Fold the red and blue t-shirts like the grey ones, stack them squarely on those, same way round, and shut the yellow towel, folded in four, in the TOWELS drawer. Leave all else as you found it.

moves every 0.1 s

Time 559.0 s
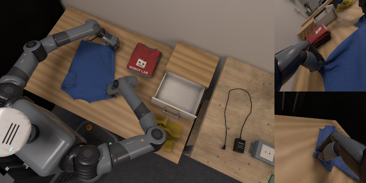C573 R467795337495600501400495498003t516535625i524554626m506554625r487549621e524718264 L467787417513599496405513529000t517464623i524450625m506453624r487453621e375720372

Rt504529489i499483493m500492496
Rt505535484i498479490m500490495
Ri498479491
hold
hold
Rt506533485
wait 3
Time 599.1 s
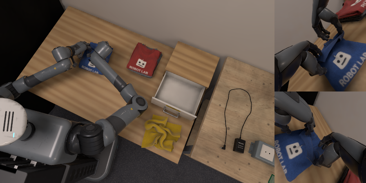C573 R450777400498600491481508598049t517514624i526579624m506580624r485579621e504734304 L421779404505598519438518424048t517486624i526421625m506421624r485421621e329752327

R500499501506500498500 L506512496515500496500
R500499501506500499500 L506511498514500496500
R500499504506500499500 L506508503511500497500
R502499512505500499500 L507504514
R504500520504500499500 L508501525500500500500
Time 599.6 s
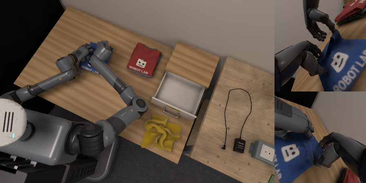C573 R450776402500600501481499598049t517514624i526579624m506580624r485579621e504736303 L424784404510591539439537430048t517486624i526421625m506421624r485421621e331757319

R504500524503500499500 L509499530496500501500
R503500524 L508499530494500501500
R503501522501500500500 L507497527493500502500
R503502520 L506496525492500502500
R503502519 L506497523491500502500
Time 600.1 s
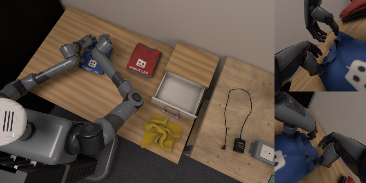C573 R453777415501600505481496598049t517514624i526579624m506580624r485579621e499734310 L429783420507595530438528427048t517486624i526421625m506421624r485421621e340750334

R503502518500500500500 L505498522491500502500
R503502516499500500500 L504500520492500502500
R502503514498500500500 L504502518492500502500e515483519
R502502512498500501500 L503503516493500502500
R501501511 L502504515494500502500
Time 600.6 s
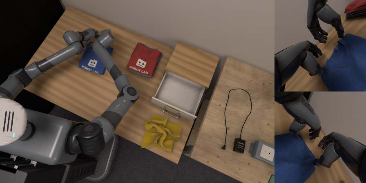C573 R454778425500600502481498598049t517514624i526579624m506580624r485579621e493730316 L431784431503599513437512423048t517486624i526421625m506421624r485421621e348741345

R501501510499500500500 L502506514494500502500
R501501509499500500500 L502505512494500501500
R501501506 L501503507
R500500502
R500499499500500500500 L500499500
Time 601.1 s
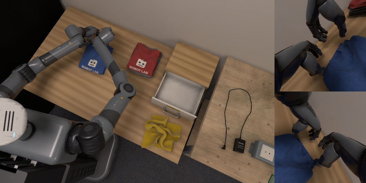C573 R454779429500600500481500598049t517514624i526579624m506580624r485579621e490729320 L432786436502600505437505423048t517486624i526421625m506421624r485421621e355737348

L500499500500500501500
hold
L500500500500500500500
hold
R500500500
